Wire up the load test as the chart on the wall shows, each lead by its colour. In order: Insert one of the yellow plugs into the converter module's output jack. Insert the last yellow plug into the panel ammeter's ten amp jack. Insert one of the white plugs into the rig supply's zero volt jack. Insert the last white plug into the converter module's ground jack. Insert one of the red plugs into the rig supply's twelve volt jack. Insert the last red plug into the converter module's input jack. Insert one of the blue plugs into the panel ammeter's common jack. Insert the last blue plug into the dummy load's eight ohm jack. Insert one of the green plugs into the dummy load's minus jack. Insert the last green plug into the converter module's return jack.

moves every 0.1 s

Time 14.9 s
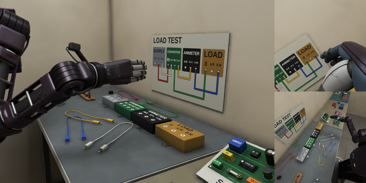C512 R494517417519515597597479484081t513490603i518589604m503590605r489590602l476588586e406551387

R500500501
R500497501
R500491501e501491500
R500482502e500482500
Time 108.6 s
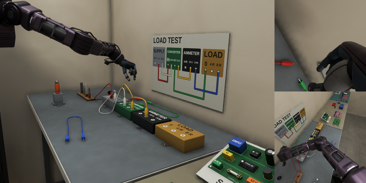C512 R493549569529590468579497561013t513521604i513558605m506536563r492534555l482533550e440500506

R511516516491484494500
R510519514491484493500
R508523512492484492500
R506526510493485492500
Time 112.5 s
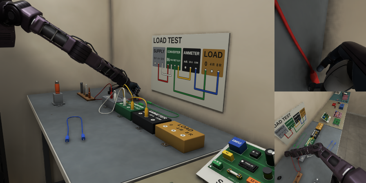C512 R502578576562578490517500599013t513521604i513558605m506536563r492534555l482533550e436509512

hold
Rt500505500i500495500
hold
Ri500495500
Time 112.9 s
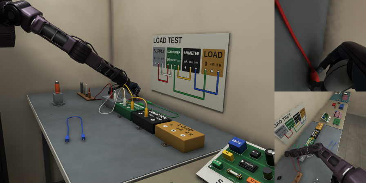C512 R502579575562578490517500599007t513525604i513554605m506536563r492534555l482533550e436509512

hold
Rt501507498i501493498m500500498r500500499l501500499
Rt500503499i500497499m499500500r499500500
Rt500508498i501492498m500500498r500500499l500500498
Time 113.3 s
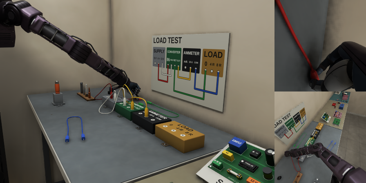C512 R502578575562578489517500599003t513528604i513551605m505536562r492534555l482533550e436509512

R498500499t501512496i502487496m500500497r500500497l500500498
R498501499t501514495i502486495
R498502498m500500497l501500498
R498502497t502511497i502488496m500500497r500500498
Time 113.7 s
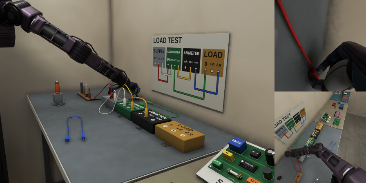C512 R502579575562577490517500599001t512530603i513550605m506536558r492533552l482533547e436510512

Rt502509497i502489496r500500498l501500498
R499503497499500501500t502508498i502491497m500500497r500500498l500500498
R499503498t502505499i501493498r500500498
Rt502502499i501494498r500501498l500501498
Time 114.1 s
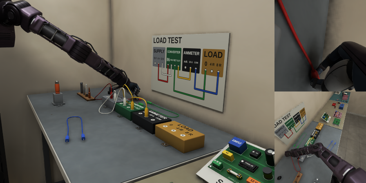C512 R502579575562578489517500599002t512529604i513551605m506536555r492533549l482533545e436509512

Rt502501500i501495499m500501499r500501499l500501499
Rt501501500i500497499m500501501r500502500l500501500
Rt501504499i501496499m500500502r500501502l500500501
Rt501509497i501492497r499501501
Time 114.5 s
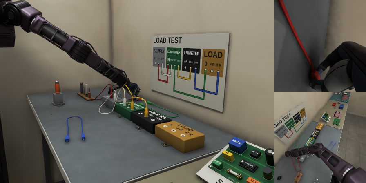C512 R502579574562578489517500599003t513528604i513550605m506537556r492535550l482534545e436509512

Rt502514495i503487495m500500499r499500500
Ri503486494r500501498l500501499
Ri502486495m500500498
Rm500501498r500501498l500501498
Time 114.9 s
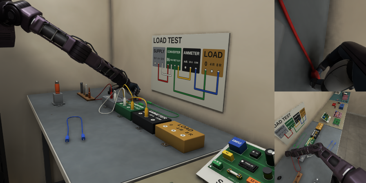C512 R502579575562578489517500599001t513529604i513549605m506537554r492536548l482535544e436509512

hold
hold
R497489498502499496500
R496477496504501492500
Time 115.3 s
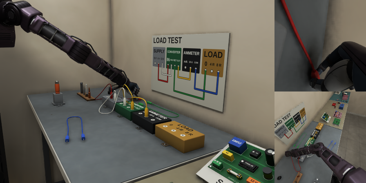C512 R501577574564576491516498599002t513529604i513549605m506538553r492536547l482535543e436510510

R496464490507506495500t501511497i502489496r500500499
R496460485509511502500t501512496i502487495
R495463483509514509500t501513496
R494471482508514512500t501514495i502486495
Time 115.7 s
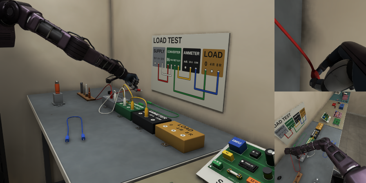C512 R500564569561579490529489595002t513529604i513549605m506538553r492536547l482535543e437505498

R494478482508513513500
R495481481508512514500t501512496i502488496
R495484481508512514500t501510497i502490496
R494486481508512514500t500506499i501494498
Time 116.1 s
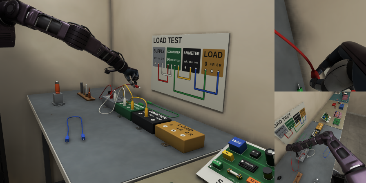C512 R497556561541591491549486586002t513529604i513549605m506538553r492536547l482535543e439494490

R494487480509512514500r500500501
R494488480509512514500m500499501e499480483
R494490480509512514500t501507498l501500501
R493492479510512514500
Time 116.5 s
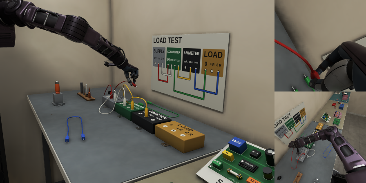C512 R495552553521598498566487574002t513528605i513549605m506537554r492536548l482535543e439486483

R494492479510512513500
R494493478510512512500e485511478
R494494478511513512500e482518479
R494495478511513511500e481519481
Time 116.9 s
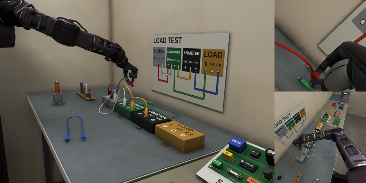C512 R492549545506599509578490562002t513528605i513549605m506537554r492536548l482535544e433490474

R494496479511513510500e479521483
R493498479512512510500e478521484
R493499479513513510500
R493499479513513509500
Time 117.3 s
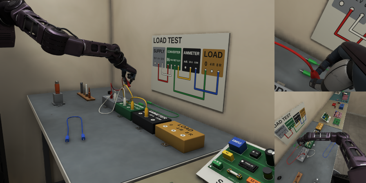C512 R490548537495596526589493546002t513528605i513549605m506537554r492536548l482535544e425498467

R493500479512513508500
R492501479513514507500
R492502479513514507500
R492502480514514506500
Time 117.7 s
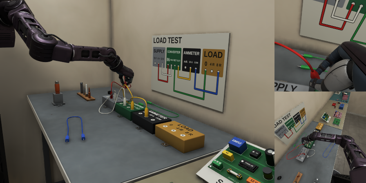C512 R487549527491588546597497525002t513528605i513549605m506537554r492536548l482535544e416503461

R493504480514514505500
R492505481514514503500
R492507482514515502500
R492508483514515502500
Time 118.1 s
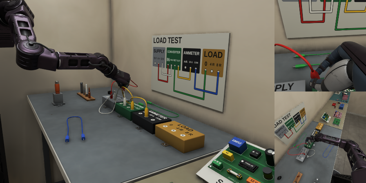C512 R484551520499577564600499504002t513528605i513549605m506537554r492536548l482535544e404510458

R493510485514514501500
R494512487514514500500
R495515490511511499500
R496515494508509499500
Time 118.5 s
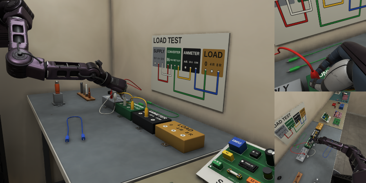C512 R483554515509565575599500488002t513528605i513549605m506537554r492536548l482535544e394518459

R497511497
hold
R500500501500500500500
hold
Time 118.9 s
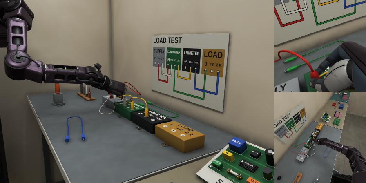C512 R482557514513563577599500484002t513528605i513549605m506537554r492536548l482535544e392520460

hold
hold
hold
hold
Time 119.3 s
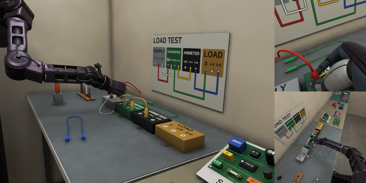C512 R483557514513563577599500484002t513528605i513549605m506537554r492536548l482535544e392520460

hold
R500502500504500500500
R501505498507500500500
R501509497506500500500
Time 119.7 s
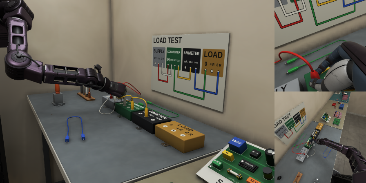C512 R483558514513559580599501484002t513528605i513549605m506537554r492536548l482535544e392520460

R499510500t500508498i501492498
R498509505t500510497i501491497
R497506508t501512496i502489496m500501500
R498503507t501513495i502487495r500500499l500500499
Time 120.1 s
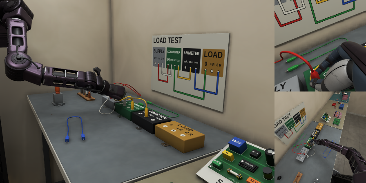C512 R482560514513557581599501483001t513529605i513549605m506536552r492536548l482535544e392521461

Rt501515495i502486495
Rt502516494i503485494
hold
hold
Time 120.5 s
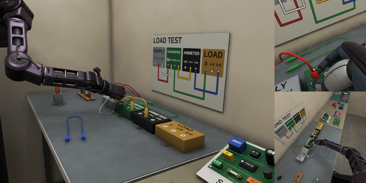C512 R482560514513557581599501483001t513529604i515549605m506537552r492536547l482535543e391521461

hold
hold
hold
R500503504500500504500e506495498
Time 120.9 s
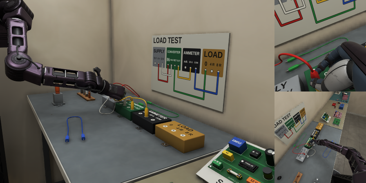C512 R482560514513557581599501483001t513529604i515549605m506537552r492536547l482535543e392521461

R500504505500500507500e510492497
R501505504
R500505503
R500506503
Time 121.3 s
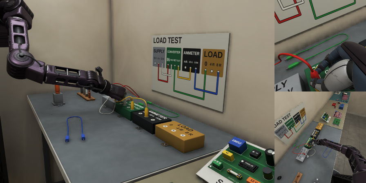C512 R482561515510558581598506483001t513529604i515549605m506537551r492536547l482535543e394519461

R499507502
hold
hold
hold
R500503502
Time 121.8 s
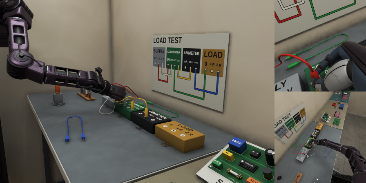C512 R482562515511558581598505483001t513529604i515549605m505536551r492536547l482535543e394519461

R499500502
R499497502
R499495503
R499496503
